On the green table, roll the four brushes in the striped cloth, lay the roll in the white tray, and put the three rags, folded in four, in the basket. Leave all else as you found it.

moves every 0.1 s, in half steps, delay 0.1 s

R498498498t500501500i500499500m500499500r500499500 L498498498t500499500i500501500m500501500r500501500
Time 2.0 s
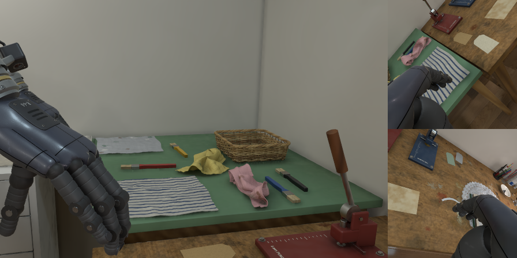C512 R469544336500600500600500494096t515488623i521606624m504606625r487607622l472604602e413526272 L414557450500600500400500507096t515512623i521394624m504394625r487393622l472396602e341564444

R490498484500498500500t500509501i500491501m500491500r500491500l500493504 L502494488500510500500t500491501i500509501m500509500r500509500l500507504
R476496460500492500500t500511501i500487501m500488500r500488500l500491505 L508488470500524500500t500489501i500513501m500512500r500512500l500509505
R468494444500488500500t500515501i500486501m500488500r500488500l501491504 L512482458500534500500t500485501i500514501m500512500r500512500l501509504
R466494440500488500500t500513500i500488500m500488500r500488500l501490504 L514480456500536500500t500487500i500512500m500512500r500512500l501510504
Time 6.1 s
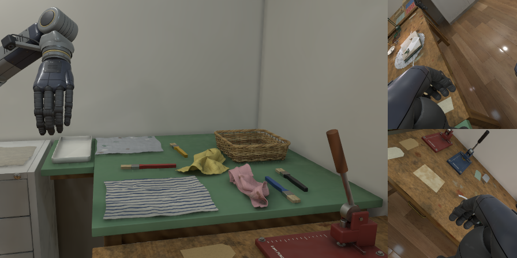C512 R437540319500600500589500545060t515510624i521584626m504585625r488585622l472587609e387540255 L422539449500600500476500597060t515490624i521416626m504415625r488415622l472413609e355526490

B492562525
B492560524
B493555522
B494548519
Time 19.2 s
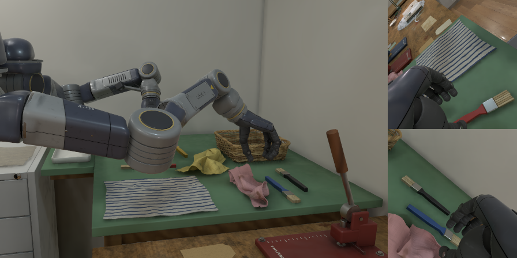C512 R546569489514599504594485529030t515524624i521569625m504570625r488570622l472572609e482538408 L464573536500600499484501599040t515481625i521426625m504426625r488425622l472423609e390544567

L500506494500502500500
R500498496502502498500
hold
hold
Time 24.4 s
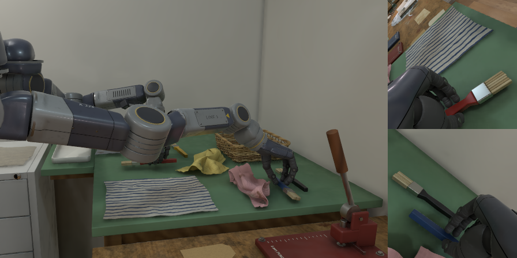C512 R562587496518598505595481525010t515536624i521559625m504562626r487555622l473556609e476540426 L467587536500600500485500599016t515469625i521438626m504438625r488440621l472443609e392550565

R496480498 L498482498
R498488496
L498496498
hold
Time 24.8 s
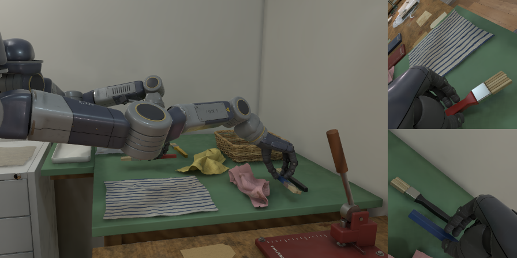C512 R562583496518598505595481525010t515536624i521559625m504562626r488554621l473556609e476538425 L466584536500600500485500599016t515469625i521438626m504438625r488440621l472443609e392549565

hold
hold
hold
R494498496
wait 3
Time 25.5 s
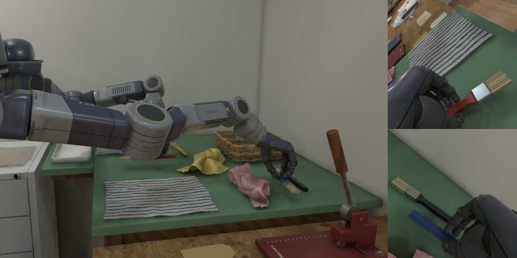C512 R561583496518598505595481525010t515536624i521559625m504562626r488554621l473556609e476538425 L466584536500600500485500599016t515469625i521438626m504438625r488440621l472443609e392549565

R494484496
R490468496t500511496m500492496
R488462496
R482466496e508486486 Lt500484495r500501500
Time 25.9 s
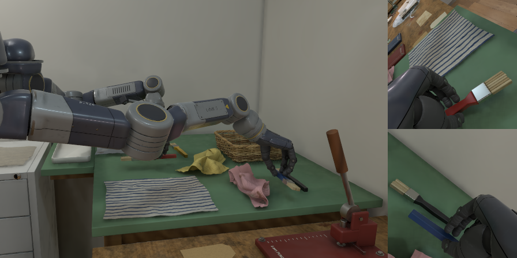C512 R561580496518598505595481525010t515536624i521559625m504562626r488554621l473556609e477538423 L466584536500600500485500599016t515469625i521438626m504438625r488440621l472443609e392549565

R462472494
R438476490500498498500
R424482486
R420484486502498498500
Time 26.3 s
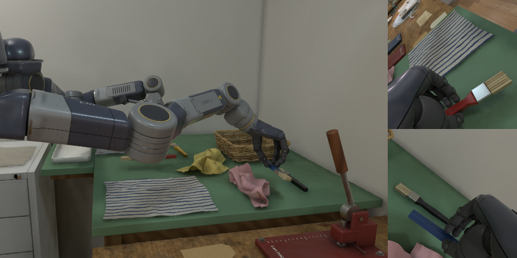C512 R553574495519598505595480526010t515535624i521559625m504561625r488554621l473556609e480538416 L466584536500600500485500599016t515469625i521438626m504438625r488439622l472443609e392549565

R416494486502496498500e506520458
R414504486e502520462
R412510486500498500500e498524470
R410508486e496524476
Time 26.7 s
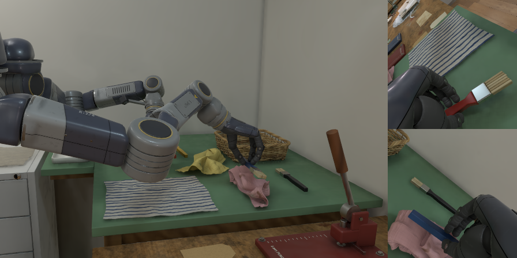C512 R535573492521598506594478527010t515535624i521559625m504561625r488554621l473556609e481543405 L466584536500600500485500599016t515469625i521438626m504438625r488439622l472443609e392549565

R410510486500498498500e494524480
R410510488e494522486
R410510488500498500500e494520490
R410508486500498500500e494520494
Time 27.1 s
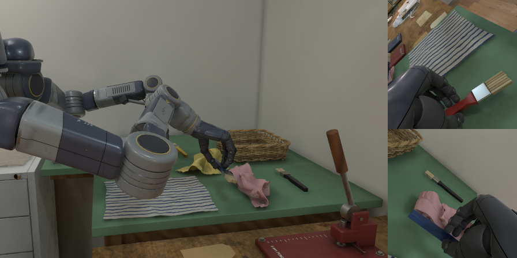C512 R516575489523597507593476528010t515535624i521559625m504561625r488554621l473556609e480548400 L466584536500600500485500599016t515469625i521438626m504438625r488439622l472443609e392549565

R410508486500498498500e492520500
R410510486500498498500e492518504
R410510488500498498500e492516510
R414510488e492518514
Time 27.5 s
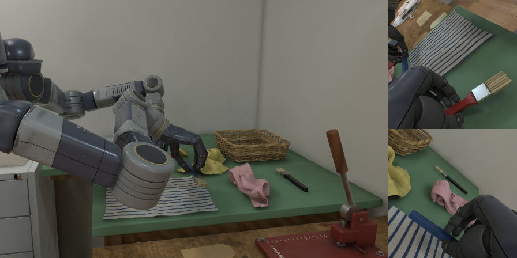C512 R497577486524597508592475530010t515535624i521559625m504561625r488554621l473556609e479552399 L466584536500600500485500599016t515469625i521438626m504438625r488439622l472443609e392549565

R432516490500498500500e490518514 L500498498
R448522492e492518508
R458526492e492516508 Lr500503499
R462526492
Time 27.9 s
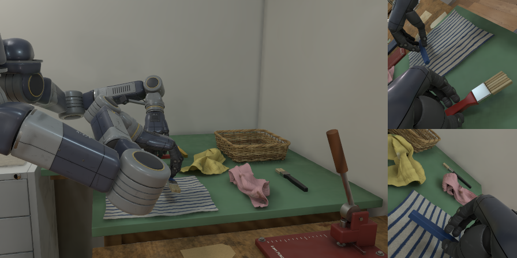C512 R482580484525597509592474531010t515535624i521559625m504561625r488554621l473556609e477556402 L466584536500600500485500599016t515469625i521438626m504438625r488439622l472443609e392549565

R476520494
R490514498t500511497i500492497m500491496
R496512498
R498512498
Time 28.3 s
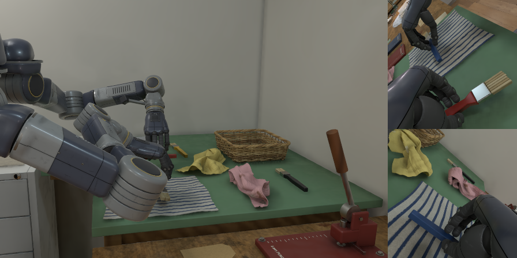C512 R477586483524597509592474531010t515535624i521559625m504561625r488554621l473556609e475560402 L466584536500600500485500599016t515469625i521438626m504438625r488439622l472443609e392549565

R498512498
R498512496
hold
hold
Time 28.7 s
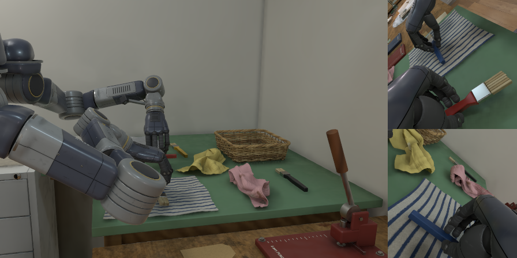C512 R477588483524597508592474531010t515534624i521558625m504561625r488554621l473556609e475561401 L466584536500600500485500599016t515469625i521438626m504438625r488439622l472443609e392549565

hold
hold
hold
R500500500
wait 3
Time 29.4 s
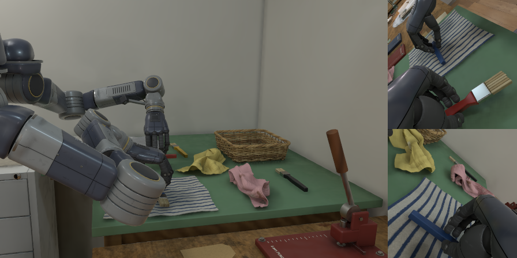C512 R477589483524597508592474531010t515534624i521558625m504561625r488554621l473556609e475561401 L466584536500600500485500599016t515469625i521438626m504438625r488439622l472443609e392549565

hold
R498502498t500509497i499494498m501494497
Rt500503499i500498499m500498499
Rt500499500i500501500m500501500r500501500l500501500
Rt500498500i500502500m500502500r500503500l500503500
Rt500497500i500504500m500504500r500504500l500504500
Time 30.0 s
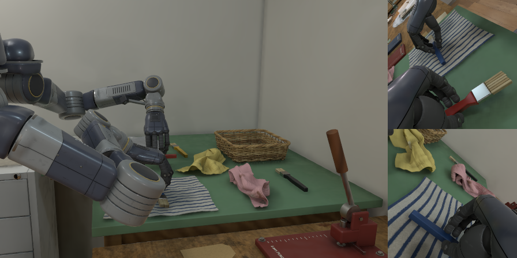C512 R477589483524597508592474531012t515533624i521559625m504561625r488554621l473556609e474561401 L466584536500600500485500599016t515469625i521438626m504438625r488439622l472443609e392549565

Rt500495500i500505500m500505500r500506500l500506500
Rt500494500i500506500m500505500r500510501l500508500
Rr500510501l500508500 Lt499485496m500502500
Rl500507500
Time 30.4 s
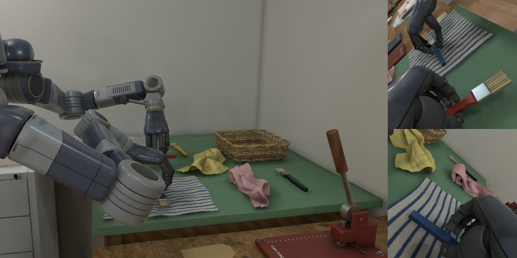C512 R477589483524597508592474531021t515528624i521564625m504566625r488561621l473563609e474561401 L466584536500600500485500599016t515469625i521438626m504438625r488439622l472443609e392549565

Ri500501501
hold
hold
R500476492t500498500i500502500m500502500r499502500l500502500 L498488496
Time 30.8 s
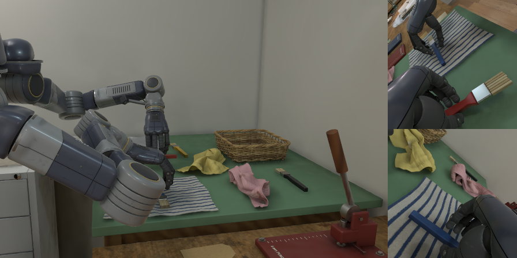C512 R477589483524597508592474531026t515526624i521567626m504568625r488568622l473570609e474561401 L466584536500600500485500599016t515469625i521438626m504438626r488439622l472443609e392549565

R502456488 L498478496
R502446486e512474502 L498474496e504482504
R502450484t500496500i500504500m500503500r500504500l500504500 L498476494500498500500
R502462472498494502500t500495500i500506500m500505500r500506500l500506500 L496482488500488500500
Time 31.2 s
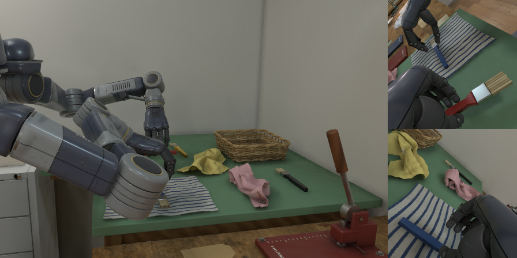C512 R477580481524597508592474531030t515524624i521569626m504569625r487569622l473572609e476558401 L466579536500600500485500599016t515469625i521438626m504438626r488439622l472443609e393547566

R504474460498486504500l500505500 L496490480500476500500
R504480452498484504500 L496494476500468500500
R504480450498484504500e500492434 L496494474500468500500
R504480452498484504500e498492434 L496494476500468498500
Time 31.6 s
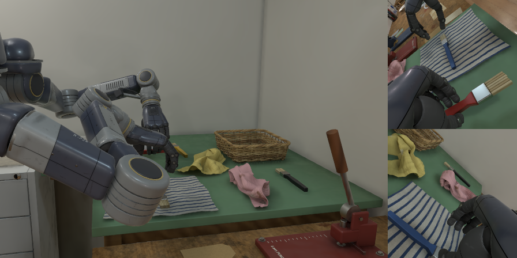C512 R478575473521597509589477540039t515520624i521575626m504574625r487575622l473577609e477556393 L466578532500600500467500594016t515469625i521438626m504438626r488439622l472443609e389548566

R504480454498484504500e492496436 L496496476500468498500
R504482454498484506500e488496434 L496494476500468500500
R504480452498484506500 L496494476500470500500e480494502
R504480452498484504500 L496494476500470500500e482496502
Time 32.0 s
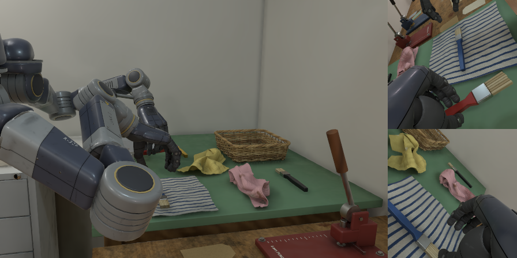C512 R480570461515598510583482552039t515520624i521575626m504574625r487575622l473577609e475554374 L465577527500600500443500582016t515469625i521438626m504438626r488439622l472443609e382549566

R504480452498482504500 L496494476500468500500
R504482452496482504500 L496494476500468500500
R504482454496484504500 L496496474500468500500
R504486456496486506500 L498500466500468500500t501484495m500503499
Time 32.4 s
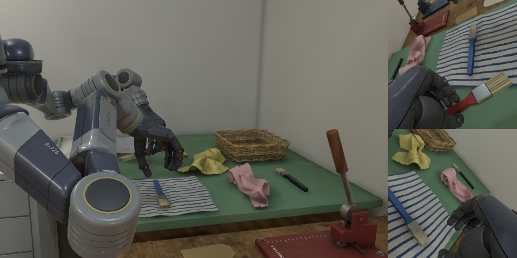C512 R481567453512599509577485562039t515520624i521575626m504574625r487575622l473577609e472554364 L465576522500600500427500568016t515469625i521438626m504438626r488439622l472443609e379549566

R504490456496486506500 L500504458500466500500
R504494456496484504500e466500452 L502504452500466500500e514490504
R504494458496484504500e468496456 L502504452500466500500
R506494456496486504500 L500504452500466500500
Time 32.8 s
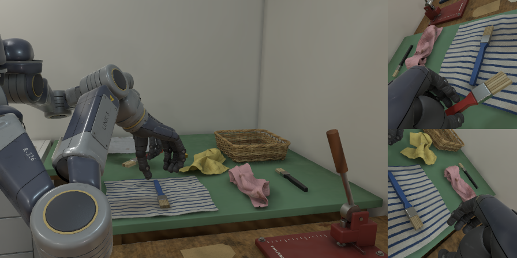C512 R482565443508599507570490571039t515520624i521575626m504574625r487575622l473577609e465555353 L466577513500600500412500548016t515469625i521438626m504438626r488439622l472443609e380548566

R504494458496486504500 L500504452500466500500
R504494458496484504500 L500504452500464500500
R504494458494484504500 L500504452500464500500
R504494458494486504500 L502506452500466500500
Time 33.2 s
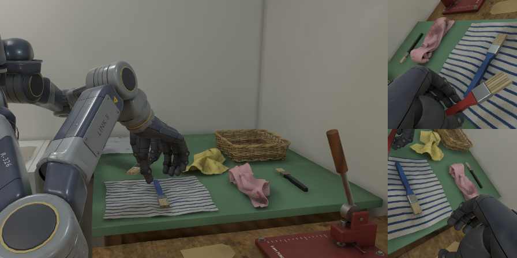C512 R483563434504600505561494579039t515520624i521575626m504574625r487575622l473577609e458555345 L466578503500600500403500523016t515469625i521438626m504438626r488439622l472443609e389547566

R504494458496486504500 L502506454500466500500
R504494458496484504500 L502504454500464500500
R502494460496486504500 L500502456500466500500e586498468
R500496476496492502500 L500502472500480500500e554496478
